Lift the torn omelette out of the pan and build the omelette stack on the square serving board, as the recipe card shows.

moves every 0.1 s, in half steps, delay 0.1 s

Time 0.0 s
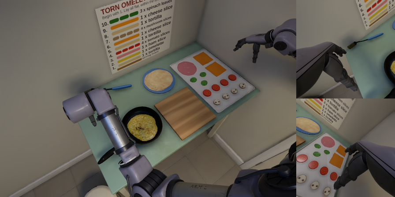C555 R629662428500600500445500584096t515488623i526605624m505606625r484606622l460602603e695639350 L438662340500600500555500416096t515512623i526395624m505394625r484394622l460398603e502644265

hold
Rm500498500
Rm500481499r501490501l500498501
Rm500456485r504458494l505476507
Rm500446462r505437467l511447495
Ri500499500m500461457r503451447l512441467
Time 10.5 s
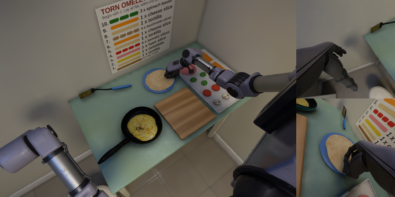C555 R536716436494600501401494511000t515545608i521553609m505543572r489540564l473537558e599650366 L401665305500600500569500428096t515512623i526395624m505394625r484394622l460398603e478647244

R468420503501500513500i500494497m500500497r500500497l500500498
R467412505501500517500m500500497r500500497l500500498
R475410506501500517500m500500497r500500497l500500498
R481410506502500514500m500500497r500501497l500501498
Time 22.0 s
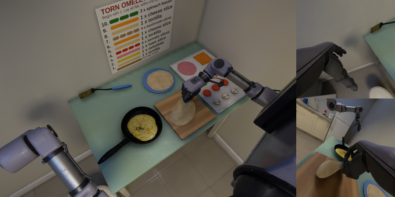C555 R551695376474592472417464458000t515543608i522555609m505545563r488543556l472540551e639658344 L401665305500600500569500428096t515512623i526395624m505394625r484394622l460398603e478647244

R535548537494500507500
R532550534492500508500
R529552533492500508500
R528550529493500505500
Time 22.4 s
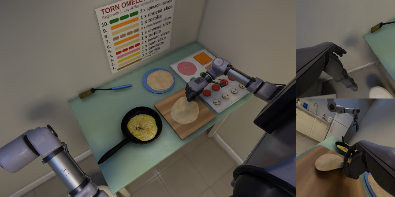C555 R559707384468588466419456461000t515543608i522555609m505545563r488543556l472540551e640655352 L401665305500600500569500428096t515512623i526395624m505394625r484394622l460398603e478647244

R523540523495500504500
R516530517497500503500
R509518507
hold
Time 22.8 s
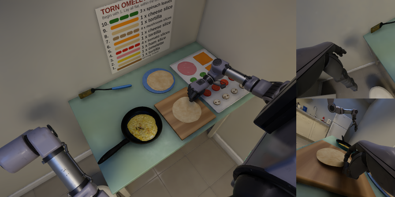C555 R563713388465587464421452462000t515543608i522555609m505545563r488543556l472540551e638654354 L401665305500600500569500428096t515512623i526395624m505394625r484394622l460398603e478647244

R500500500
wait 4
Rt501501498i500498498m500499502r500499502l500499502
Rt501493500i501504500m500500506r500497506l501498505
Rt501487501i501509500m500499510r500498506l501498506
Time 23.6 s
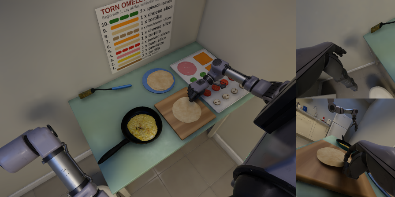C555 R563714388466587464421453462000t515543608i522555609m505545563r488543556l472540551e637654355 L401665305500600500569500428096t515512623i526395624m505394625r484394622l460398603e478647244

Rt500487501i501509501m500499508r500499506l500499506
Rt500492500m500500505r500499505
Rm500500502
hold
